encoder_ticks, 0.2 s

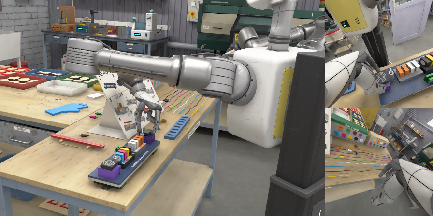R joints 97 99 -102 139 57 -62 84, 543 -372 197, 0 0 -100, 98 -21 0, 43, tips 12 10 134, 17 92 135, 7 47 80, -11 44 71. L joints 79 66 -81 123 131 -86 -75, 397 238 81, -18 27 -95, 85 53 -1, 26, tips 14 -21 134, 17 -77 135, 7 -49 68, -11 -47 60. Torso joints 689. Base. Camera -518 950 551, 72 -62 -31, -64 -77 5
3151,3175,888,3632,2699,1346,2999,43,12,10,134,17,92,135,7,47,80,-11,44,71,2950,2804,1127,3451,3535,1067,1199,26,14,-21,134,17,-77,135,7,-49,68,-11,-47,60,689,0,0,2048

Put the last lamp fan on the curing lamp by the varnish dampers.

3151,3175,888,3632,2699,1346,2999,44,12,10,134,17,93,136,7,47,79,-11,44,71,2953,2808,1129,3453,3538,1065,1200,34,13,-16,134,17,-84,135,7,-48,73,-11,-45,65,689,0,0,2048
